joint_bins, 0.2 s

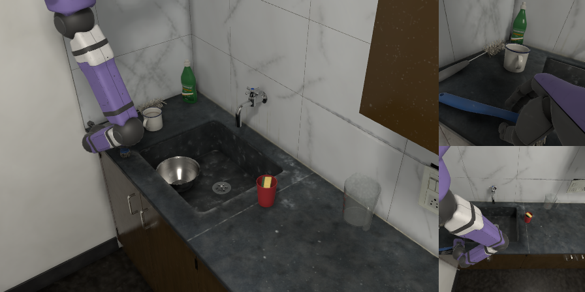R joints -107 -31 97 55 -31 66, 145 230 872, 0 47 -88, 99 10 5, 26, tips 15 27 122, 24 69 123, 6 67 123, -9 31 78, -18 32 70. Torso joints 487. Base. Camera -428 -1358 2039, 46 67 -59, 81 -58 -3

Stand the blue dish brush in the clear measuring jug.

128 128 128 128 128 128 52 128 130 128 128 127 128 128 125 128 128 128 128 128 128 128 128 128 128 128
